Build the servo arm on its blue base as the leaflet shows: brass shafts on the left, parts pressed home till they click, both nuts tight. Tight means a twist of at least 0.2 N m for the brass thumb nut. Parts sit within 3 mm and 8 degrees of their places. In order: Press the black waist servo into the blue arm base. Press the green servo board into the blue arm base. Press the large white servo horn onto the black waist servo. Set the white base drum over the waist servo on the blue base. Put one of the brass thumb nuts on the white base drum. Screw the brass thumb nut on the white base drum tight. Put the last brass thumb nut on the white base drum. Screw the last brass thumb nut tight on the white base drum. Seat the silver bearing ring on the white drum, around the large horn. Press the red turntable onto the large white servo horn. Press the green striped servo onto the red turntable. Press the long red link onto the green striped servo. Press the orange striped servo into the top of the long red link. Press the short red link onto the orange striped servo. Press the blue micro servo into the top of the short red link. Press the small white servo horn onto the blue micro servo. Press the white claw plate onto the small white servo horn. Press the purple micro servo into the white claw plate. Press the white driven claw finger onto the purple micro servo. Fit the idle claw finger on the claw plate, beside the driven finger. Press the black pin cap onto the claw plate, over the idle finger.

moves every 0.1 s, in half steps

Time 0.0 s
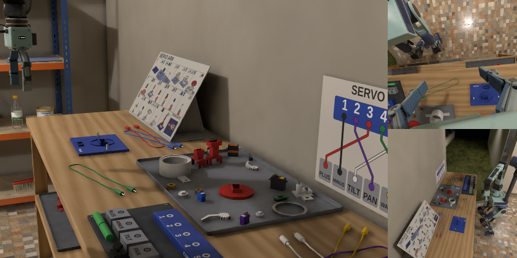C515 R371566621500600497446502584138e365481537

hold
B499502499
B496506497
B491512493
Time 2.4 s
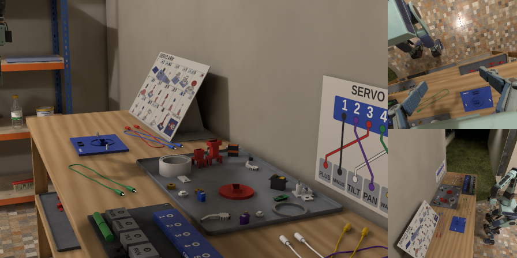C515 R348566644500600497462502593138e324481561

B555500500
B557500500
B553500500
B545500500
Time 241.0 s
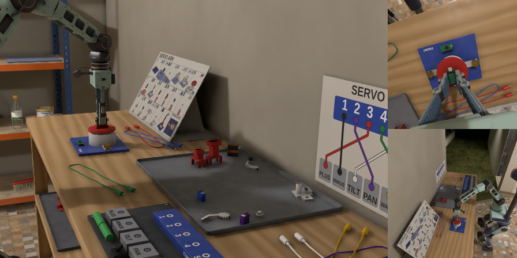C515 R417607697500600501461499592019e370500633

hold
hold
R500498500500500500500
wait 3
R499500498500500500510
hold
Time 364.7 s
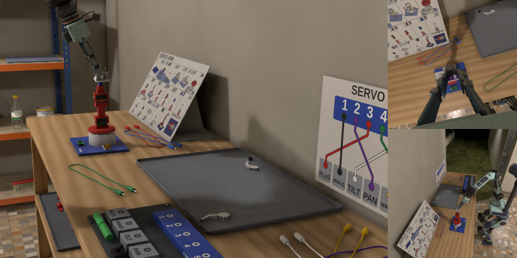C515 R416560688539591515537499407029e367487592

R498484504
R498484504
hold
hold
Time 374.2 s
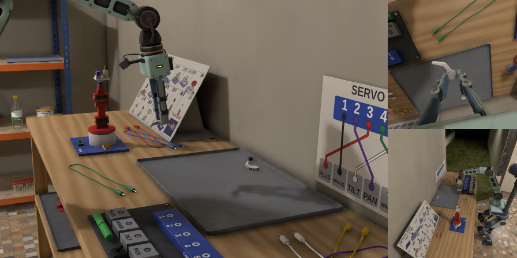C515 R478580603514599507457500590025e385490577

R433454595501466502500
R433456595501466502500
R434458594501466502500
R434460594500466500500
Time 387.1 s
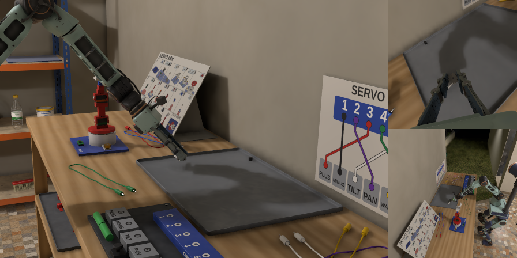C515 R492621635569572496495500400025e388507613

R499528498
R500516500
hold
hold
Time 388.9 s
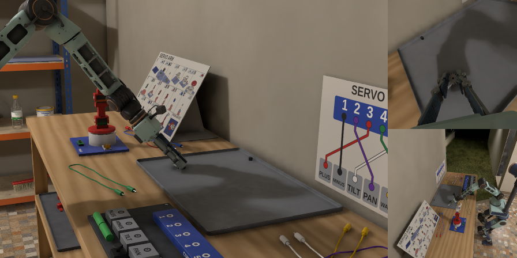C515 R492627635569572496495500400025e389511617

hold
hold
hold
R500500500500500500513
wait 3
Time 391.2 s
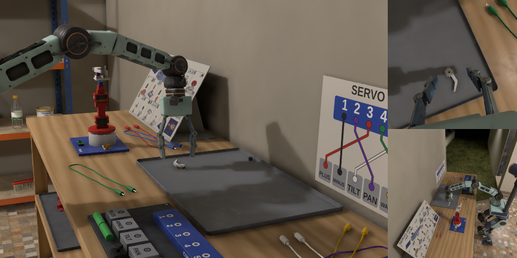C515 R490620637504598480402500481089e416530605

R500494504520562501506
R500496504521562499500
R502496506519564497500
R500494504516566495500
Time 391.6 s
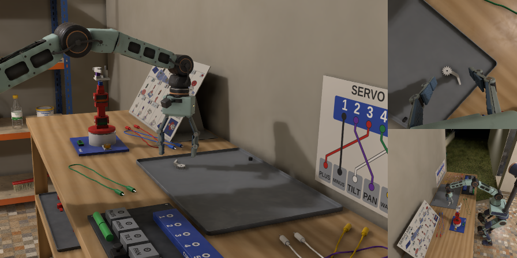C515 R490619639498600495404500528095e417528600

R502496506511566495500
R502494506505568497500
R503496505501570497500
R504496507499568498500
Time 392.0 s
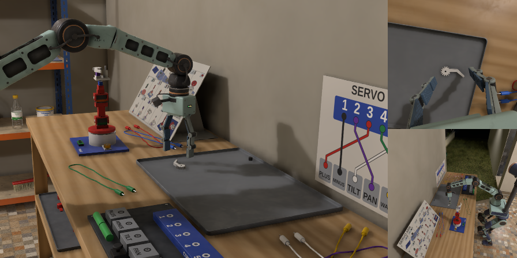C515 R490618640500600500431500572095e415525600

R504494507500566500500
R506496506500562500500
R505498504500554500500
R505502504500540500500
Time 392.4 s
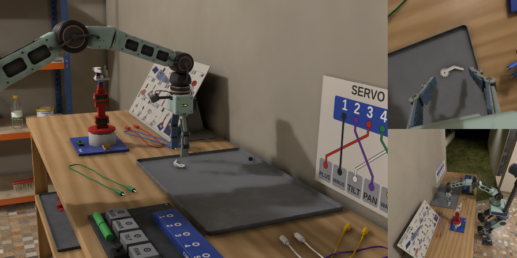C515 R491617641500600500471500596095e415527603

R505504504500526500500
R502510503500514500500
R501512502
R500508500
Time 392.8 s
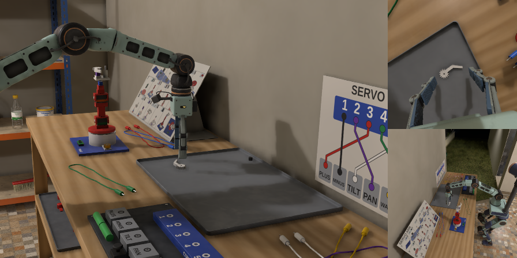C515 R492619642500600500483500599095e415529604

hold
hold
hold
R499514498500494500500
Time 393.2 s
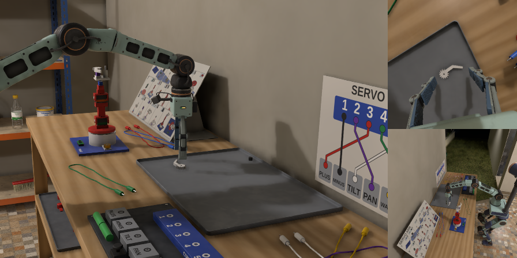C515 R492619642500600501482500598095e415529604

R498526497498490501500
R498534497498490501500
R499532498
R499524498
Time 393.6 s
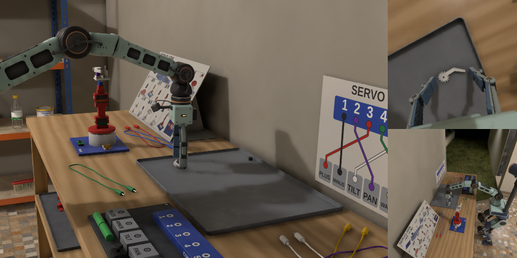C515 R491626641500600500477500597095e416531604

R500516500
hold
hold
R500500500500500500460
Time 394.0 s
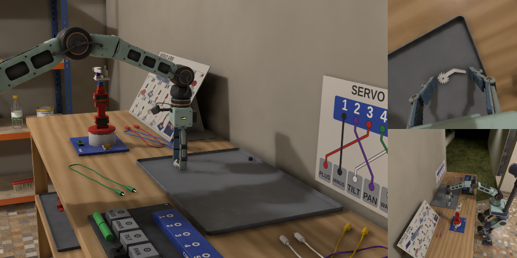C515 R491628641500600500477500597095e417532604

R500500500500500500460
R500500500500500500460
R500500500500500500460
R500500500500500500490
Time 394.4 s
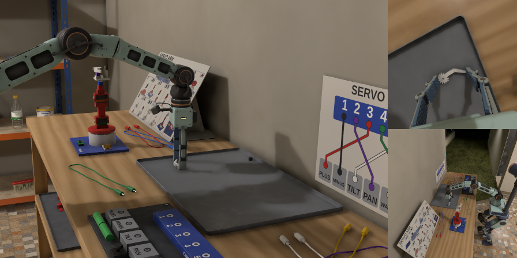C515 R491628641500600500477500597078e417532604

R500500500500500500490
R500500500500500500490
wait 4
R500478500
R498454504500496500500
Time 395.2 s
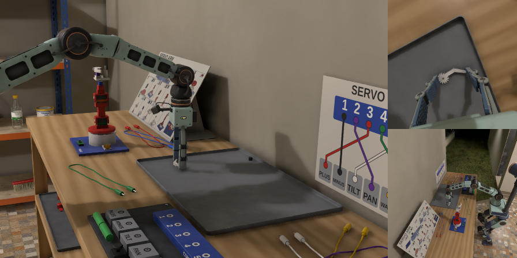C515 R491626641500600500477500597078e416531604

R491430508500482500500
R481420515500464500500
R471416518500448500500
R465418523501436502500
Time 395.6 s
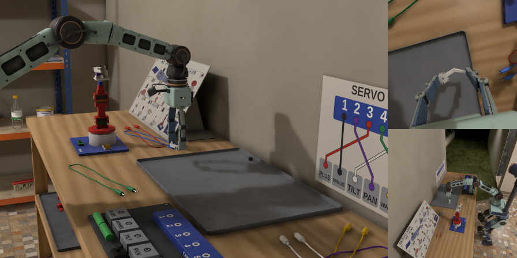C515 R488610644501600500454500589078e412523603

R461426525501430502500
R461436525499432503500
R461440528498432501500
R461442528500430500500
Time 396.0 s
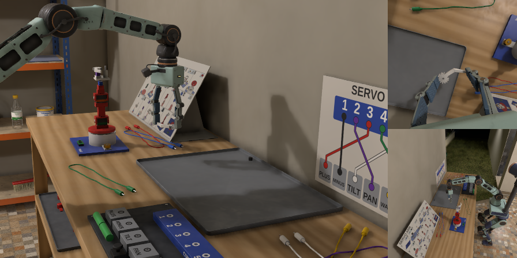C515 R479595650500600500415500553078e407515601

R460446526501432502500
R462448526501432502500
R461452528499432503500
R461452528498430501500
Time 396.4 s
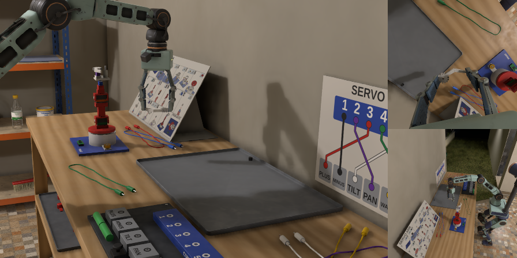C515 R470583655500600500400500504078e402510600

R461454528500430500500
R459454529501430502500
R459458529501432502500
R459456529501432502500
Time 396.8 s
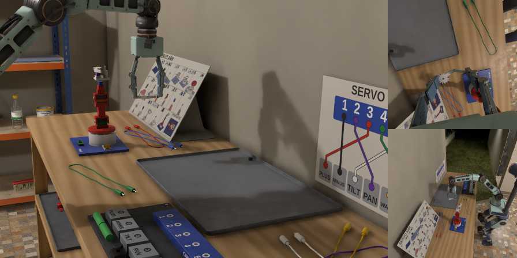C515 R462573661500600500411500454078e399507600

R456456528500430500500
R456458531500430500500
R454458532501432502500
R452456533501432502500
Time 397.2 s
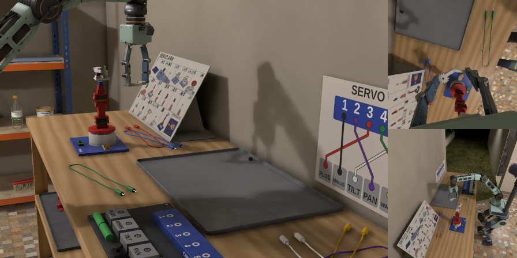C515 R452564668500600500447500415078e396505601

R451456534500432500500
R447456536500432500500
R442456539498432501500
R437456543499432503500
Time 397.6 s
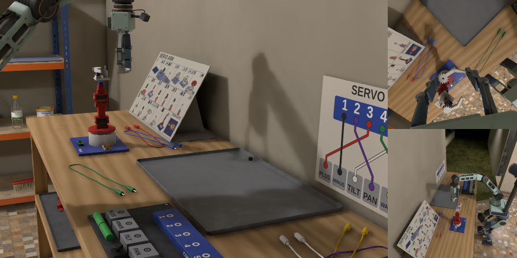C515 R440554675500600500496500400078e392504605

R435460544501436502500
R439466542500448500500
R449482535500468500500
R462504526500488500500
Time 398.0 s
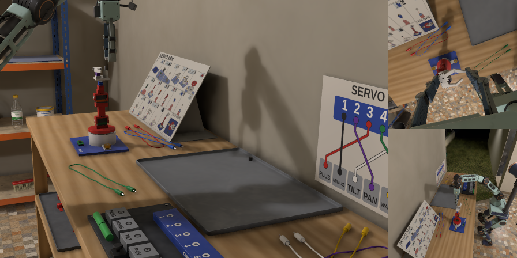C515 R427547684501600500533500406078e388506611

R481514512
R493514504501500502500
hold
R502504499
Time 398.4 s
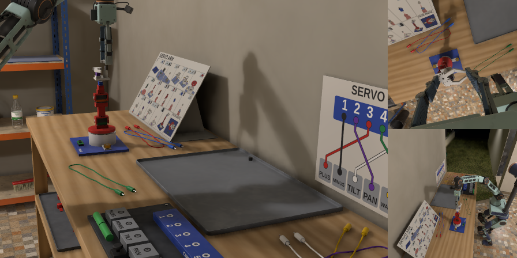C515 R425550686500600500535500406078e387505611

hold
hold
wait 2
R500502500
R499506498500498500500
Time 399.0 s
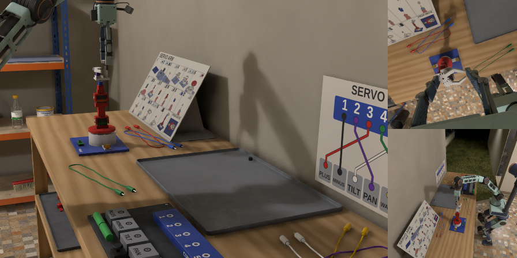C515 R425550686500600500534500406078e388505610

R498508497
R499508498
R500510500
R500512500
